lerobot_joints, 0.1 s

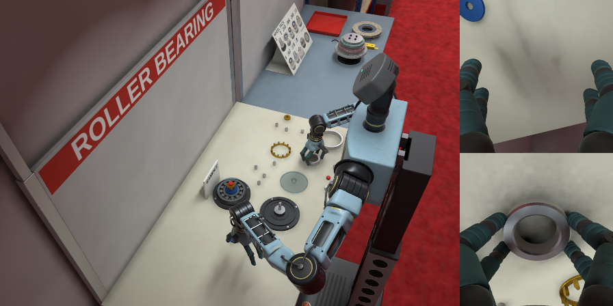R joints -22 54 -16 114 40 -73 -23, 287 -326 22, 0 0 -100, 61 80 0, 62, tips 19 -39 131, 19 39 131, -19 39 131, -19 -39 131. L joints 17 75 -34 119 69 -82 14, 375 338 174, 0 0 -100, -92 39 0, 112, tips 19 66 131, 19 -66 131, -19 -66 131, -19 66 131. Torso joints 882. Base. Camera 49 1047 1499, 31 -62 -72, -92 -40 -5
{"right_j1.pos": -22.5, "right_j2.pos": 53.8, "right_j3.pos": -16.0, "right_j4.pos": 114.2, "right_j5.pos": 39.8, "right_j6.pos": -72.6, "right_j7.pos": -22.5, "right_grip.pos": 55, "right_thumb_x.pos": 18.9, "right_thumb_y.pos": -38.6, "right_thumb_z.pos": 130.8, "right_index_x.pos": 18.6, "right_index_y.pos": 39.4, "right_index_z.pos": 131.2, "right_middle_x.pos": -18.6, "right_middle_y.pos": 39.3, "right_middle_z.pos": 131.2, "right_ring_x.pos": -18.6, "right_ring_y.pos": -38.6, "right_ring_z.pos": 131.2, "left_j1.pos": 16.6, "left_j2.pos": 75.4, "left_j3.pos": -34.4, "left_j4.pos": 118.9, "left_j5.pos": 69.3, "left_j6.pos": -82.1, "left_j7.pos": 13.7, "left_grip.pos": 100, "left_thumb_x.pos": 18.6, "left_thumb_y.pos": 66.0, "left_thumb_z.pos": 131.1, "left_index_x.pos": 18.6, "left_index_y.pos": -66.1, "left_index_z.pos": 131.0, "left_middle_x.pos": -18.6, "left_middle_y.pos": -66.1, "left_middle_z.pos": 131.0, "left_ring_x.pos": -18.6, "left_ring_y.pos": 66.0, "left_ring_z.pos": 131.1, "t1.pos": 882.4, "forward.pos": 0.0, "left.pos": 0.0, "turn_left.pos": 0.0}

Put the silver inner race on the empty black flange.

{"right_j1.pos": -23.3, "right_j2.pos": 55.0, "right_j3.pos": -14.7, "right_j4.pos": 116.3, "right_j5.pos": 40.7, "right_j6.pos": -73.6, "right_j7.pos": -21.7, "right_grip.pos": 42, "right_thumb_x.pos": 18.6, "right_thumb_y.pos": -25.0, "right_thumb_z.pos": 129.2, "right_index_x.pos": 18.6, "right_index_y.pos": 17.4, "right_index_z.pos": 127.5, "right_middle_x.pos": -18.6, "right_middle_y.pos": 17.4, "right_middle_z.pos": 127.5, "right_ring_x.pos": -18.6, "right_ring_y.pos": -17.2, "right_ring_z.pos": 127.5, "left_j1.pos": 16.6, "left_j2.pos": 75.5, "left_j3.pos": -34.4, "left_j4.pos": 119.0, "left_j5.pos": 69.3, "left_j6.pos": -82.0, "left_j7.pos": 13.7, "left_grip.pos": 100, "left_thumb_x.pos": 18.6, "left_thumb_y.pos": 66.1, "left_thumb_z.pos": 131.0, "left_index_x.pos": 18.6, "left_index_y.pos": -66.1, "left_index_z.pos": 131.0, "left_middle_x.pos": -18.6, "left_middle_y.pos": -66.1, "left_middle_z.pos": 131.0, "left_ring_x.pos": -18.6, "left_ring_y.pos": 66.1, "left_ring_z.pos": 131.0, "t1.pos": 882.6, "forward.pos": -0.1, "left.pos": -0.1, "turn_left.pos": 0.0}
